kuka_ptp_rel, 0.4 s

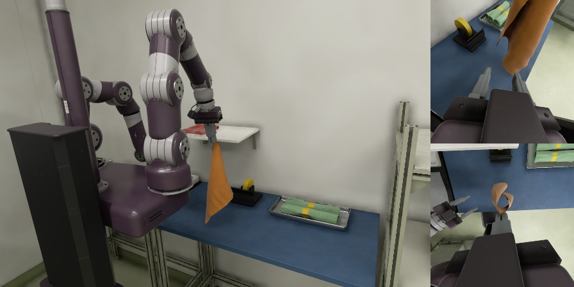R joints -12 4 4 124 -5 39 7, 385 -131 1202, 18 -2 -98, 15 -99 5, 2. L joints -4 3 85 81 111 49 -167, 389 9 1003, 34 -73 -60, -91 -42 0, 49. Torso joints 843. Base. Camera -502 -695 1480, 82 51 -27, 51 -86 -6

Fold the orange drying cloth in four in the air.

R: PTP_REL {A1 2.25, A2 -0.46, A3 0.29, A4 0.20, A5 5.66, A6 -0.50, A7 6.87}
R: GRIP(0.0)
L: PTP_REL {A1 -2.06, A2 -0.77, A3 1.39, A4 -0.42, A5 4.35, A6 -0.38, A7 -0.85}
